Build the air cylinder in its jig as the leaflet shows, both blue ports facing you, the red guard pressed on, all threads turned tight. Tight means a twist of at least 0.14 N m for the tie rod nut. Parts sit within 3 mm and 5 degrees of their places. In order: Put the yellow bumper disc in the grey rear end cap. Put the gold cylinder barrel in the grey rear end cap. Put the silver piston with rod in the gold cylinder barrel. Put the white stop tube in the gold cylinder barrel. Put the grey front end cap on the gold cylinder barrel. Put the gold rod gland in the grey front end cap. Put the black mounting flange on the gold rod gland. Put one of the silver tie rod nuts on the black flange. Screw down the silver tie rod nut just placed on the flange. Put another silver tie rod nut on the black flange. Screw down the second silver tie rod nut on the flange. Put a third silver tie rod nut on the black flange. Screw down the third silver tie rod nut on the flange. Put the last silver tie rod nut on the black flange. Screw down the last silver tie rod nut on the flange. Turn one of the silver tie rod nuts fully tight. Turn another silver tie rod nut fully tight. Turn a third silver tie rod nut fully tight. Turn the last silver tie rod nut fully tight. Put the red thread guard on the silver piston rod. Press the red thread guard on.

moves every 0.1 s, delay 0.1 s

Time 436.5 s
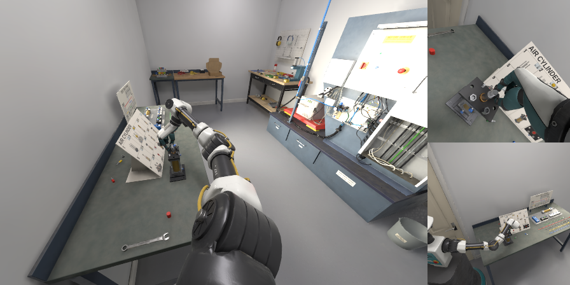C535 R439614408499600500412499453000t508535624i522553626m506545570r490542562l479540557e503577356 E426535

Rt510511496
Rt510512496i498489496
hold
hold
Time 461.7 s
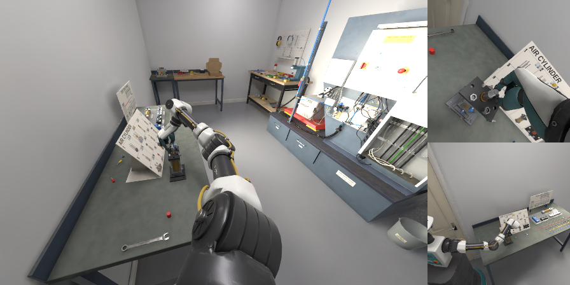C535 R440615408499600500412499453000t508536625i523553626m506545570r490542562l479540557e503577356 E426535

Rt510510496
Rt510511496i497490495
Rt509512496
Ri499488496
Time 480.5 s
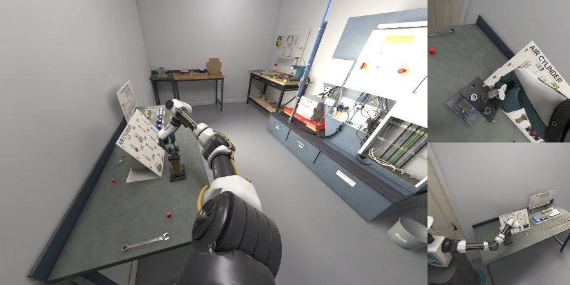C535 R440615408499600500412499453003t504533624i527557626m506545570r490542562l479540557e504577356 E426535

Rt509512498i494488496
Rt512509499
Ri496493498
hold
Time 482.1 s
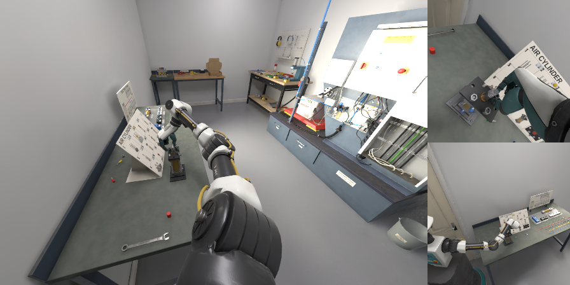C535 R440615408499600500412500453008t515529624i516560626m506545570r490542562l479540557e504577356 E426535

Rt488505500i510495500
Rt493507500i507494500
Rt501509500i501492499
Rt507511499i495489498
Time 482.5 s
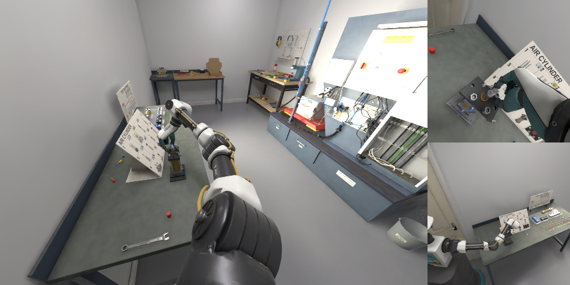C535 R440615408499600500412500453000t504536624i527554626m506545570r490542562l479540557e504577356 E426535

Rt510512498i494488496
Rt511507499i496492497
hold
Ri497493497
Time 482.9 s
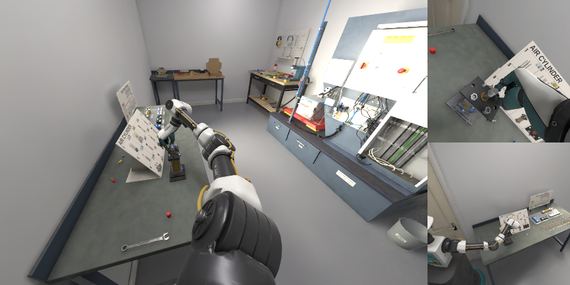C535 R440615408499600500412500453000t507536625i524552626m506545570r490542562l479540557e504577356 E426535

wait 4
Rt506509497
hold
Rt503510497
Rt497504499i500499499
Rt493499499i503504500
Rt495498499i503505500
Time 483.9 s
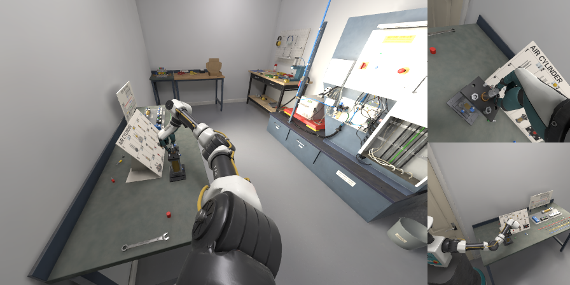C535 R440615408500600500412500453000t508535625i524553626m506545570r490542562l479540557e503577356 E426535

Rt499496499i500506500
Rt505495500i495505500
Rt509495500i492504500
Rt499500500i501500500
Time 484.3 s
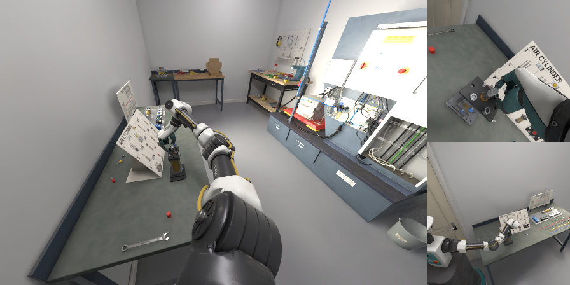C535 R440615408499600500412500453007t509531624i522559626m506545570r490542562l479540557e504577356 E426535

Rt500501500i499501500m500499501r500500501
Rt504501500i497503500m500499504r500500502l500499502
Rt506500500m500499504l500499503
R501497498t504496500i496506500m500499503
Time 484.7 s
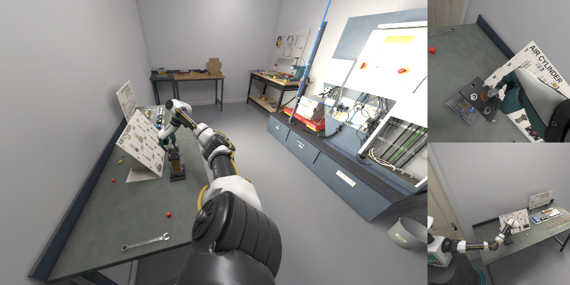C535 R440615408499600500412500453007t513531624i519562626m506544572r490542563l479540558e504577356 E426535

R501491498i497504500r500499501
R501482498i498503500
R501470497r500499501
R500460499501502500500r500499501
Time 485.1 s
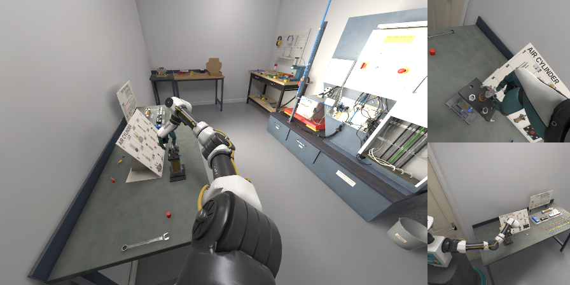C535 R440610408499600500412500453013t515527624i515566626m506543574r490541565l479539559e503575356 E426535

R498453506504506500500
R495452513507511499500r500499501
R493455518509515499500
R492457520510516499500
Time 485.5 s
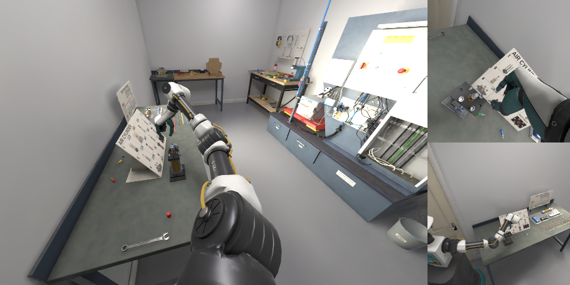C535 R438594412500600507407503462013t515527624i515566626m506543574r490540566l479539559e500572357 E426535

R493458521510517499500
R494457520510517498500
R496457520510517499500
R497456519510517499500
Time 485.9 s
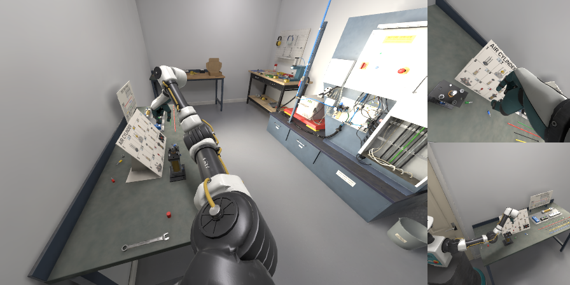C535 R436577422505598519401508486013t515527624i515566626m506543574r490540566l479539559e488567356 E426535

R499456518510517500500
R501456516510517501500
R504459515510516503500
R506464511509514503500
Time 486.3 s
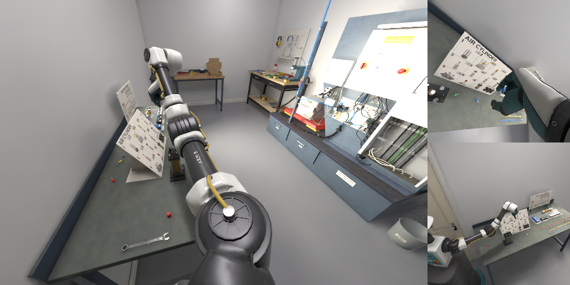C535 R436558431510595531401506513013t515527624i515566626m506543574r490540566l479539559e474554353 E426535

R505475507507510503500
R504484503504506502500
R503492501
hold
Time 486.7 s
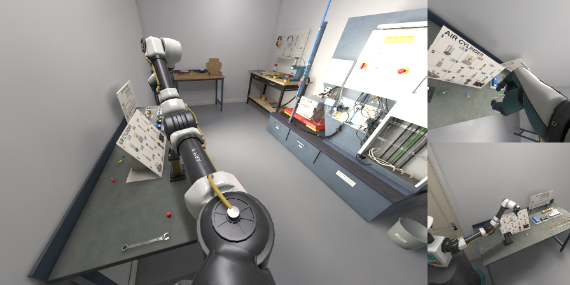C535 R437551434510593535403502523013t515527624i515566626m506543574r490540566l479539559e473552353 E426535

R501498498501500500500
hold
R501498497
hold
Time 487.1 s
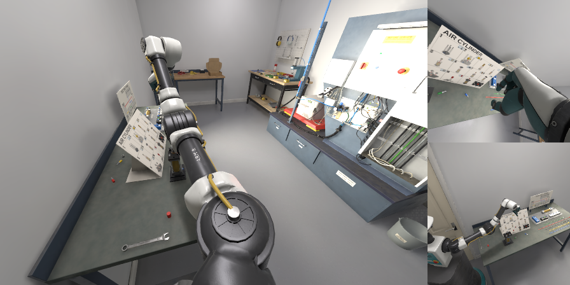C535 R437551434510593536403502523013t515527624i515566626m506543574r490540566l479539559e473551352 E426535

hold
B503501504
B511502512
B521504522
B530506530
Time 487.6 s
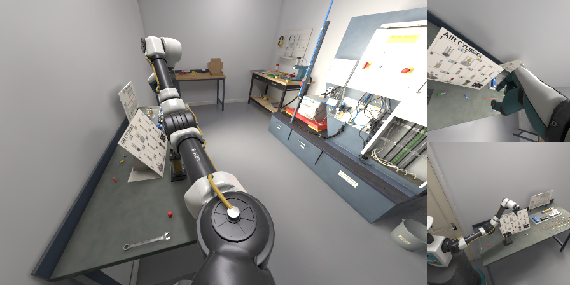C535 R437551434510593536403501523013t515527624i515566626m506543574r490540566l479539559e468552353 E425535

B537507537
B540508542
B540509543
B539509541
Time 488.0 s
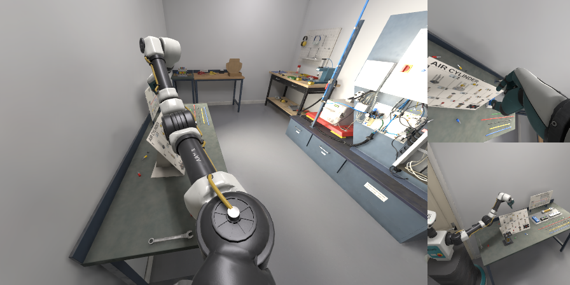C535 R437552433510593536403502523013t515527624i515566626m506543574r490540566l479539559e469552352 E426535

B535507536
B528506530
B520504521
B510502511
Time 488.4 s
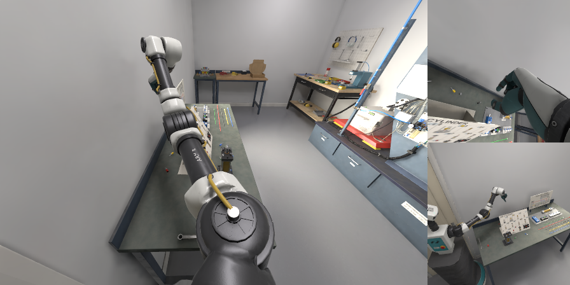C535 R438551433511593536403502523013t515527624i515566626m506543574r490540566l479539559e475552352 E426535

hold
hold
hold
hold
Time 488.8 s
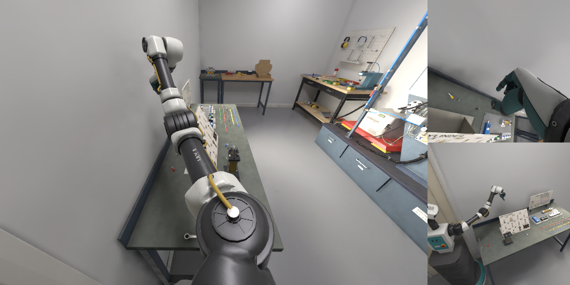C535 R438551434510593536403502523013t515527624i515566626m506543574r490540566l479539559e473552353 E426535

hold
hold
hold
hold
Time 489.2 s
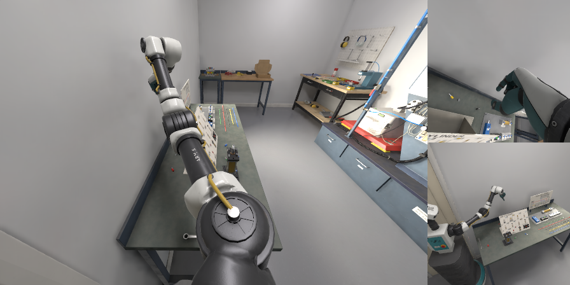C535 R437551434510593536403502523013t515527624i515566626m506543574r490540566l479539559e473552352 E426535

hold
R502499497
R500502497e500502500
R500507498e500506500
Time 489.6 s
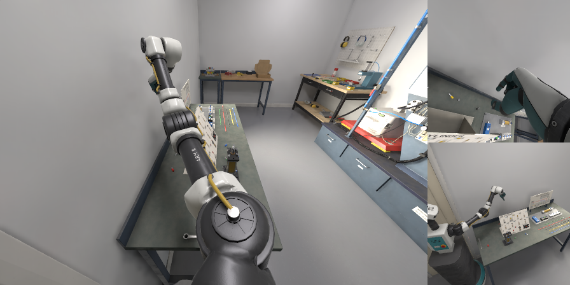C535 R437551434510593536403502523013t515527624i515566626m506543574r490540566l479539559e473552353 E426535

R500513498e499512501
R501518498e500519501
R501522498e500525502
R501526498e502529503
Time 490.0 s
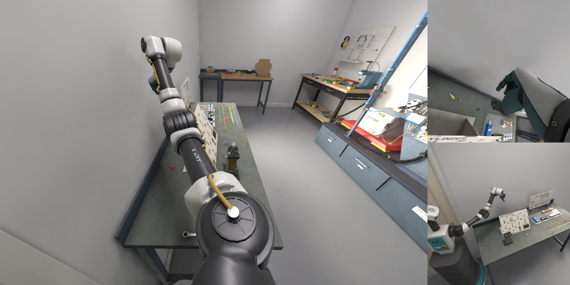C535 R438552433510593536403502523013t515527624i515566626m506543574r490540566l479539559e474554353 E426535

R501529497500500500500e503532504
R501526497e502529503
R501524497e501527503
R501522498500500500500e500525503
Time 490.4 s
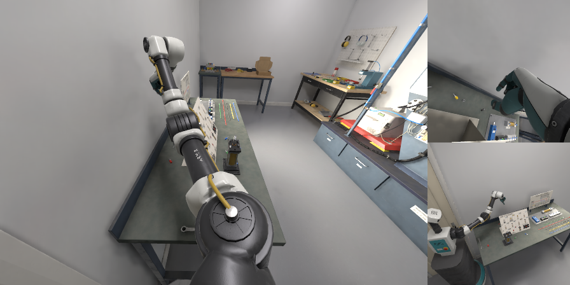C535 R440553433511593536403503523013t515527624i515566626m506543574r490540566l479539559e477555353 E426535

R501520498e499523503
R501519498e499523503
R501521498e500526503
R501523498e500527504
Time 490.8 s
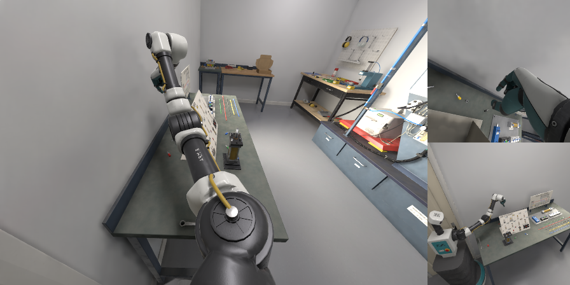C536 R444553432511593536403503523013t515527624i515566626m506543574r490540566l479539559e480556353 E426535

R501522498e500527504
R501521498e500526504
R501522498e501527504
R501521497e500527504
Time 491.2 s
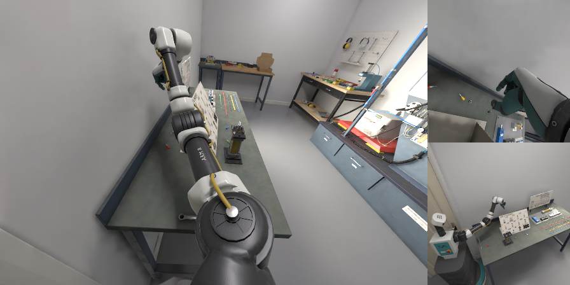C536 R449552431511593536403503523013t515527624i515566626m506543574r490540566l479539559e486558354 E426535

R501523497e501528504
R502521498e500526504
R502522498e501527505
R502520498e500526504
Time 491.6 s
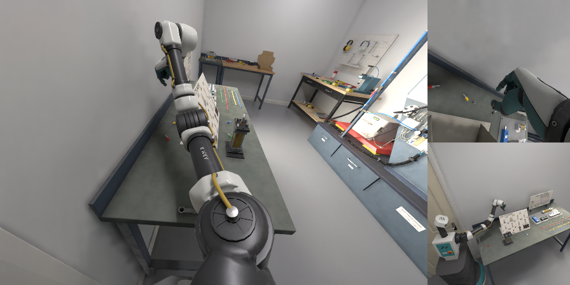C537 R454551429511593535403503523013t515527624i515566626m506543574r490540566l479539559e491558354 E426535

R502516498e498523504
R502511498e494517503
R502505497e495511502
R502500497e498505501
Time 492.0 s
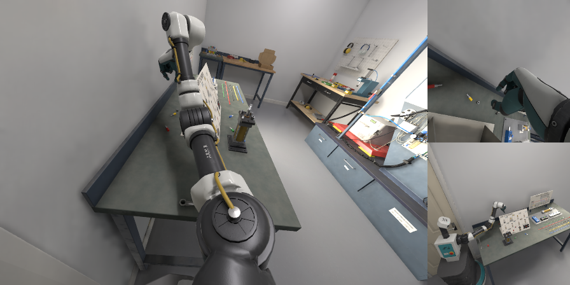C537 R460548428511593535403503523013t515527624i515566626m506543574r490540566l479539559e496557354 E426535

Re500500500
R502499498500500500500
hold
hold
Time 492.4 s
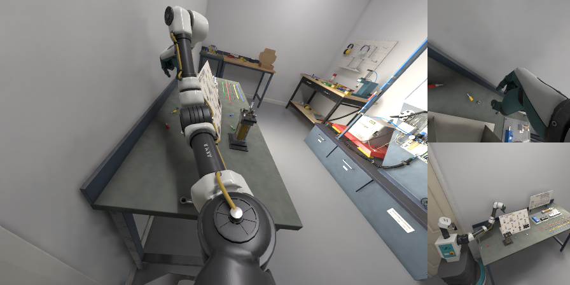C537 R462547427511593536403502523013t515527624i515566626m506543574r490540566l479539559e496556354 E426535

R499499505501503500500
R498499512501506500500
R497498518500509500500
R496498522499512500500
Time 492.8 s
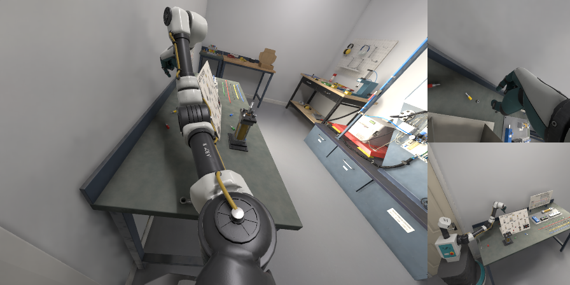C537 R461547430512593536404502527013t515527624i515566626m506543574r490540566l479539559e493554353 E426535

R496505523499515500500
R499521522501517500500
R502536522502518502500
R504544521502518503500
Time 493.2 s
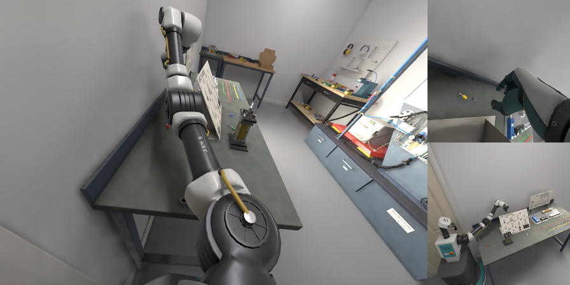C537 R460552441519593531412502548013t515527624i515566626m506543574r490540566l479539559e487549351 E426535

R504543519502518504500
R504543517502518503500
R504542516503517503500
R505540514503515503500
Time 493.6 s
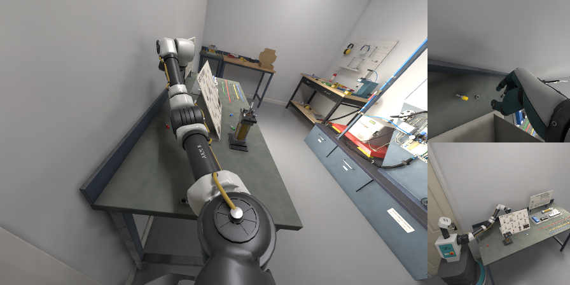C537 R461568448521594528425498566013t515527624i515566626m506543574r490540566l479539559e490558352 E426535

R505536512502513503500
R504530510502511503500
R502524507502509502500
R502518504502507501500
